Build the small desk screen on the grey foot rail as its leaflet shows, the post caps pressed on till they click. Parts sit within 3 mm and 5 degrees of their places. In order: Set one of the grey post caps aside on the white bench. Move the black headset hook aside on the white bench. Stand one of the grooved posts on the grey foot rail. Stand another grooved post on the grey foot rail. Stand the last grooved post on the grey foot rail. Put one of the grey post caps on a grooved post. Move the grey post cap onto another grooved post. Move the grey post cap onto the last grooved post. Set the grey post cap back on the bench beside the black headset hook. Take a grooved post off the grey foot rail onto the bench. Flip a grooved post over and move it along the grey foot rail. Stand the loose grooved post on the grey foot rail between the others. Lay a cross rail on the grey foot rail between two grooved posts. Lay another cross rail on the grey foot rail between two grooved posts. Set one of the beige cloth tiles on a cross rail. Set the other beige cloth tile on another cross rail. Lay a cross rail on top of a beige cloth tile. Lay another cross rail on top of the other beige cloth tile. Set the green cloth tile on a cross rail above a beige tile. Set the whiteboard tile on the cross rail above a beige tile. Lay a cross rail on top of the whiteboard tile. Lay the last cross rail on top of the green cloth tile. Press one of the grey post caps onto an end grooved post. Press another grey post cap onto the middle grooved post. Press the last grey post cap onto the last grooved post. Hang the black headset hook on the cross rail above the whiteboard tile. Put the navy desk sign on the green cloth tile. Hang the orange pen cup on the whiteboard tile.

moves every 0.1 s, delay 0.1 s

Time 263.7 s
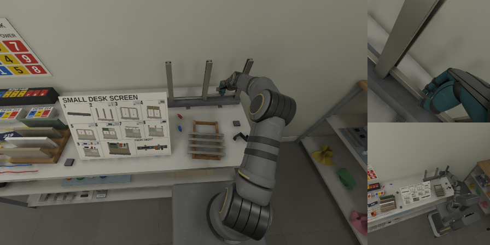C554 R556658415496600503494497600008t512528605i517548606m504549605e560578317

hold
R501505500
hold
hold
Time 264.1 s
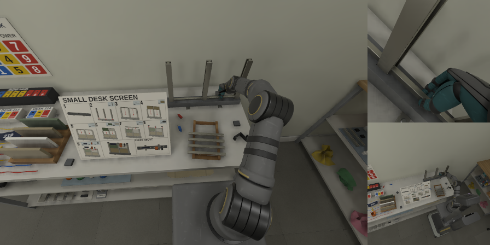C554 R556661415496600503494497600008t512528605i517548606m504549605e560579318

hold
Rt501506499i500495498m500499500
Rt500502500i500498500
Rt500499500i500501500m500501500
Ri500501500m500501500
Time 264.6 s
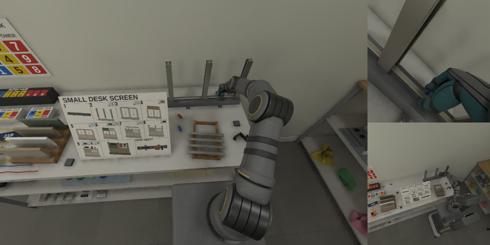C554 R556661415496600503494497600009t513527605i518549607m504550605e560580318

Rt500498500i500502500m500502500
Rt500497500i500502500m500503500
Rt500493500i499507499m500506500
Rt500491500i500508499m500506500
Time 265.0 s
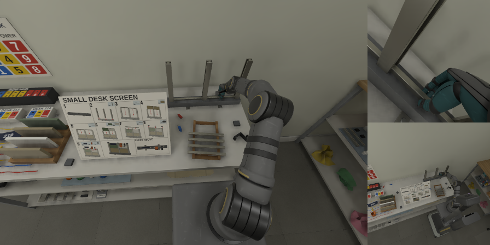C554 R556661415496600503494497600014t513525605i517552606m504553605e560580318

Rt500491500
Rt500493500i501503500
R500498500
R500487499
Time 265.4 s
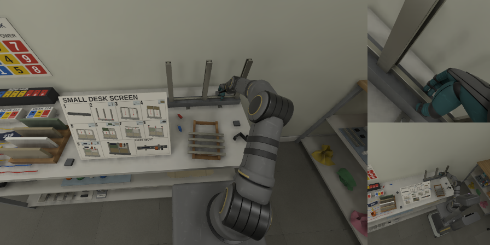C554 R556661415496600503494497600028t513517604i518558606m504557605e560580318

R501474499t500503500i500499500
R500462500t500506499i500496499m500499499
R499453501t500503500i500499500m500499500
R496444503t500502500i500498500
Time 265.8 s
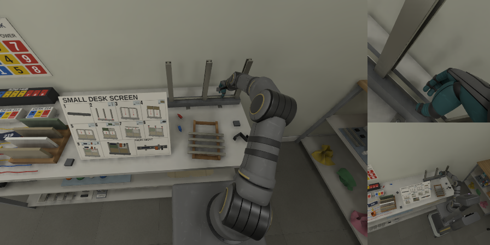C554 R556652415496600503494497600023t513520604i518555605m504556605e560575315

R493435504t500505499i500497499m500498500
R492428503t500500501i499500500m499500500
R490425500t500501500i500502500m500501500
R489424497m500501500
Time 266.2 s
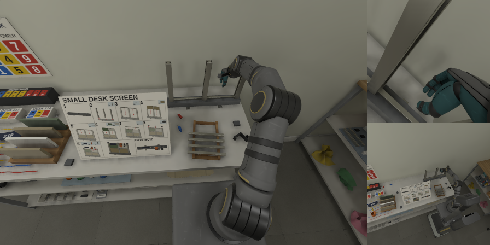C554 R554632416496600503494497600021t513521605i517555605m503556605e557569312

R487424495499499500500
R485424491
R483426487
R478429482499499500500
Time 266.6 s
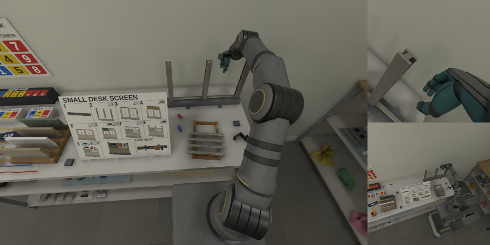C554 R549608413496600502494497600022t513522604i518557605m504557605e553564308

R474434479
R471445477499499499500
R472458478
R479474484
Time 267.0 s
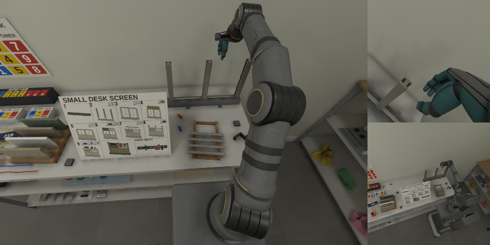C554 R541590407497600502493498600022t513522604i518557605m504557605e549559303

hold
hold
hold
hold
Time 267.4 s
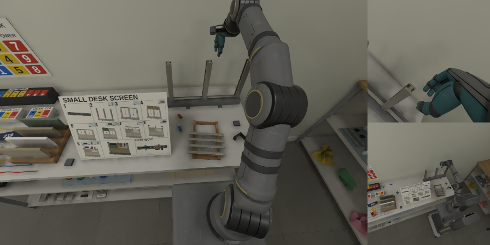C554 R538587405497600501493498600022t513522604i518557605m504557605e547558302

hold
B499503500
B498509500
B496517500
B494524500
B492530500
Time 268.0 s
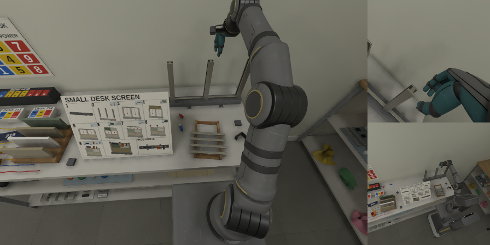C554 R538587405497600501493499600022t513522604i518557605m504557605e545558301

R499499499 B490536500
B489543500
B487549500
B486554500
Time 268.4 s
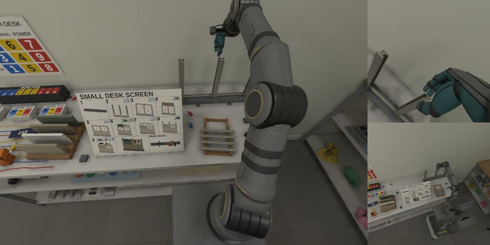C554 R538587405497600501493498600022t513522604i518557605m504557605e544558301

B485558500
B484562500
B483566500
B482569500
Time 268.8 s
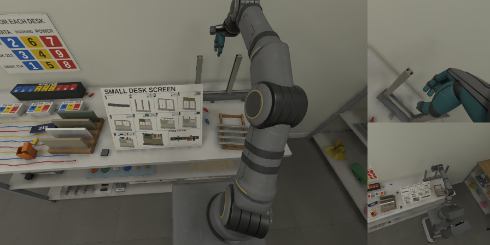C554 R538587404497600501493499600022t513522604i518557605m504557605e544558300

B481572500
B481573499
B481574499
B480574500
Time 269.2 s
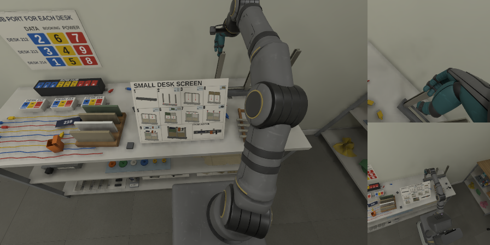C554 R538587405497600501493498600022t513522604i518557605m504557605e544557300

B480574500
B481573500
B482571500
B482568500
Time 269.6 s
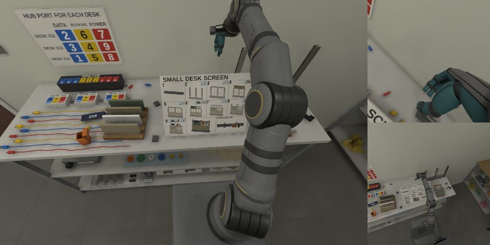C554 R538587405497600501493498600022t513522604i518557605m504557605e544557301

B483565500
B484561500
B485557500
B486553500
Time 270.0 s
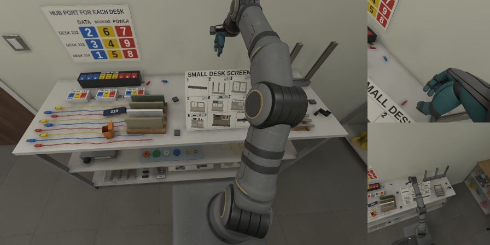C554 R538587405497600501493498600022t513522604i518557605m504557605e545557301

B488547500
B489541500
B491535500
B493529500
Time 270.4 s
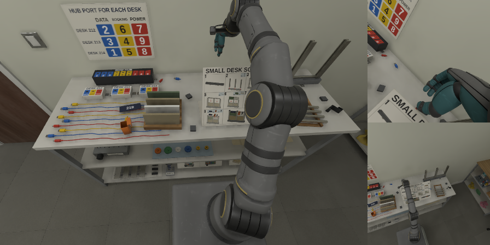C554 R538587405497600501493498600022t513522604i518557605m504557605e548557302

B494522500
B496515500
B498507500
hold
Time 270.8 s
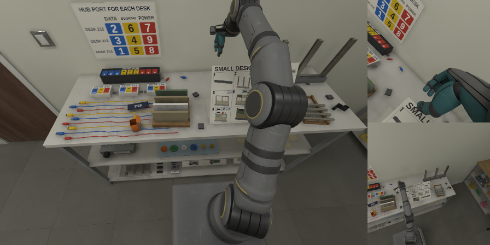C554 R538587405497600501493498600022t513522604i518557605m504557605e548557302

hold
hold
hold
R487498493
